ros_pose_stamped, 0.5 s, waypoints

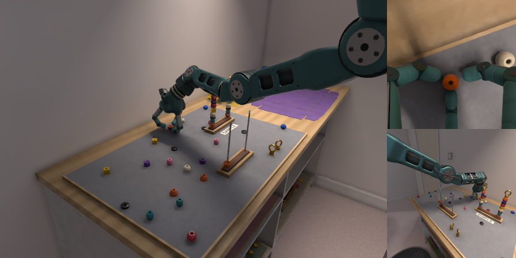R 708 -150 18, 17 -6 -98, -75 -65 -9, 35, tips 0 -26 136, 22 13 136, -22 13 136. Base. Camera 45 607 510, 53 -73 -44, -80 -59 2
pose: {position: {x: 0.7083, y: -0.1500, z: 0.0178}, orientation: {x: -0.904, y: 0.418, z: -0.092, w: 0.008}}
gripper: {position: 0.0353}
thumb: {thumb_x: 0.0000, thumb_y: -0.0263, thumb_z: 0.1361}
index: {index_x: 0.0222, index_y: 0.0128, index_z: 0.1363}
middle: {middle_x: -0.0224, middle_y: 0.0129, middle_z: 0.1359}
base: {forward: 0.0000, left: 0.0000, turn_left: 0.000}

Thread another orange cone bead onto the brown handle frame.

pose: {position: {x: 0.7084, y: -0.1501, z: 0.0157}, orientation: {x: -0.904, y: 0.418, z: -0.093, w: 0.008}}
gripper: {position: 0.0265}
thumb: {thumb_x: 0.0000, thumb_y: -0.0203, thumb_z: 0.1361}
index: {index_x: 0.0182, index_y: 0.0108, index_z: 0.1363}
middle: {middle_x: -0.0184, middle_y: 0.0109, middle_z: 0.1359}
base: {forward: 0.0009, left: 0.0000, turn_left: 0.000}
